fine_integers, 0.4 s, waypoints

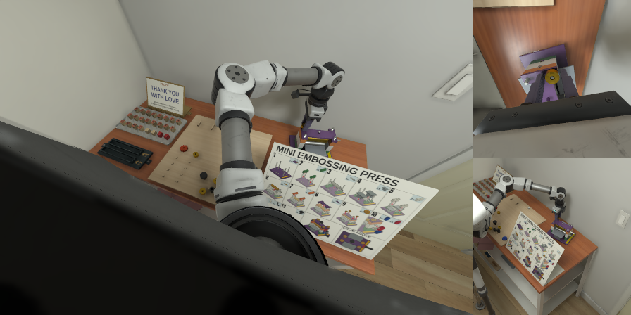R 828 -61 132, 0 1 -100, 97 23 0, 33. Base. Head 22 56. Camera 236 27 642, 52 21 -83, 37 -93 0
82810,-6117,13194,-19524,-24596,-86,3277,0,0,0,3834,9780

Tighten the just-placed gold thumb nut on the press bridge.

82787,-6159,13152,-19589,-24533,-80,0,14,-10,-5,3745,9732
